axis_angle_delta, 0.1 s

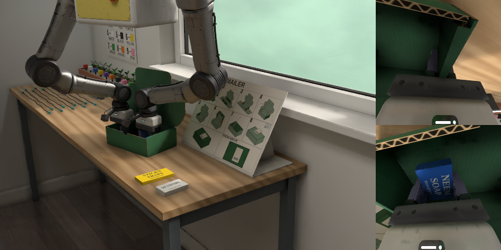R 172 121 808, 0 0 -100, -3 100 0, 55. L 168 280 805, 0 0 -100, -2 100 0, 9. Base. Camera -932 -1156 1421, 68 66 -31, 69 -73 -3

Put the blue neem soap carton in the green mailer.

right position: -0.1 0.0 -1.0; rotation: 0.86 -0.40 -0.30 0.1; gripper: 4.8
left position: 0.0 0.0 0.0; gripper: 0.0
